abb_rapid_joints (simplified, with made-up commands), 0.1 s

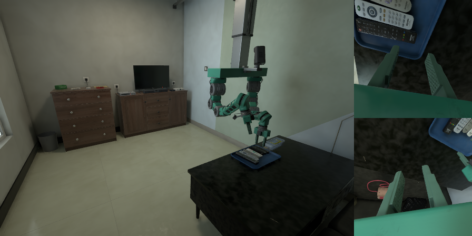R joints 17 -21 86 57 137 148 66, 477 -314 836, 22 22 -95, -71 71 0, 36. L joints -39 -1 51 54 49 -133 4, 407 -88 662, 0 0 -100, 99 12 0, 52. Torso joints 96. Base. Camera 1189 -1225 1279, -86 41 -31, 43 90 0
T_ROB_R: MoveAbsJ [17.3,-20.8,86.5,56.9,137.2,148.2,65.6], v10, fine, tool0;
T_ROB_R: g_MoveTo 35.5;
T_ROB_L: MoveAbsJ [-38.6,-0.8,51.4,54.2,48.6,-132.7,4.2], v10, fine, tool0;
T_ROB_L: g_MoveTo 51.6;
Set_torso [96.4];
Set_base [0.0,0.0,0.0];

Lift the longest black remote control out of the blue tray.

T_ROB_R: MoveAbsJ [17.3,-21.0,87.4,56.0,137.2,148.2,65.6], v40, fine, tool0;
T_ROB_L: MoveAbsJ [-38.8,0.4,48.8,55.3,48.2,-132.1,-5.5], v150, fine, tool0;
Set_torso [94.1];
